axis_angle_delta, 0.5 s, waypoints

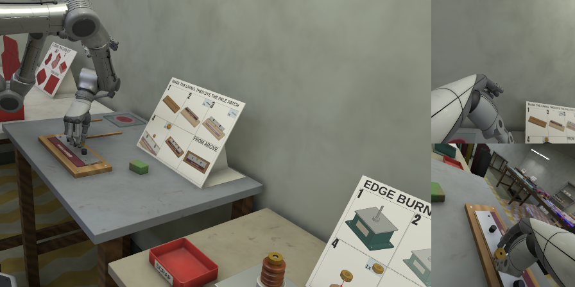R 501 -85 46, 0 0 -100, -70 -72 0, 22, tips 15 32 134, 25 71 136, 7 69 135, -11 44 71. L 639 114 346, 41 -73 -55, -91 -31 -26, 104, tips 9 10 133, 25 -112 135, 7 -113 135, -11 -113 131. Camera 200 -1450 558, 51 79 -34, 86 -51 9

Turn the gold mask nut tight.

right position: 0.0 -0.1 -0.1; rotation: 0.00 0.00 -1.00 59.9; gripper: 0.5; thumb: 0.1 1.7 -0.5; index: -0.1 -0.8 -0.3; middle: 0.0 -0.8 -0.2; ring: 0.0 0.0 -0.6
left position: 0.0 -0.1 0.0; rotation: 1.00 0.01 0.02 0.1
